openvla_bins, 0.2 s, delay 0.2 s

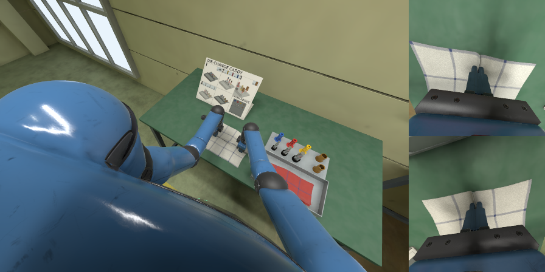R 232 88 922, 0 54 84, -60 68 -43, 3. L 72 -12 985, 0 53 84, 60 -68 43, 3. Base. Camera 839, 0 -54 -84

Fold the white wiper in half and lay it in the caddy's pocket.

128 118 113 128 128 128 0 128 118 113 128 128 128 15 128 128 128
